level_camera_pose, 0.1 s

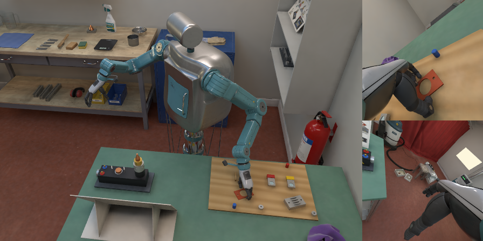R -503 1034 1439, 0 100 0, -83 0 -56, 96, tips 15 -12 123, 21 106 124, 4 106 125. L 304 1271 949, 0 100 0, -33 0 94, 37, tips 15 -11 112, 15 -82 114, 6 -44 74. Base. Camera 1283, -1 64 77, 100 1 0
R374758610500600500417500444096t500500500i500500500m500500500 L576818487500600500467500594037t500500500i500500500m500500500 B500500500

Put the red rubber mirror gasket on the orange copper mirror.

L576818487500600500467500594036t501497497i500502497
